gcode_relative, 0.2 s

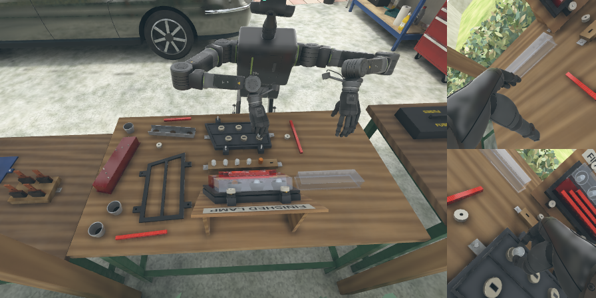R 472 -9 58, 0 1 -100, 92 39 0, 7, tips 15 31 124, 15 61 125, 6 45 62, -10 42 56, -22 42 51. L 463 300 136, 0 0 -100, -100 1 0, 96, tips 15 12 123, 21 -106 124, 4 -106 125, -13 -107 122, -28 -104 102. Base. Camera 1169 -103 783, -63 -7 -77, -10 100 -1

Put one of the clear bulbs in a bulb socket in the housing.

T1 G91 G1 X0.0 Y0.0 Z0.0 A0.0 B0.0 C0.0 S6.0
T1 M100 (thumb) -1.2 -11.9 3.1
T1 M100 (index) -1.5 10.4 3.4
